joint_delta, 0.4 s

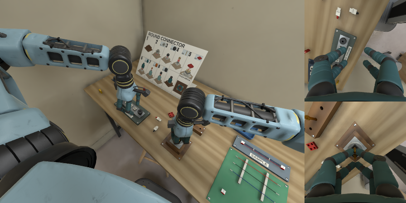R joints 88 14 -95 108 86 -85 -115, 350 33 885, 0 0 -100, -87 -49 0, 1, tips 19 -9 130, 19 8 131, -19 6 130, -19 -6 130. L joints -31 114 32 132 104 -75 60, 356 262 947, 0 0 -100, -99 -11 0, 40, tips 18 28 131, 19 -28 131, -19 -28 131, -19 28 131. Torso joints 659. Base. Camera 122 37 1354, 57 29 -77, 45 -89 0

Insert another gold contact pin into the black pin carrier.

R493500493498491507499499t500507498i500487494m500489495r500510495 L500500500500500500500499t500500500i500500500r500500500 B500500500
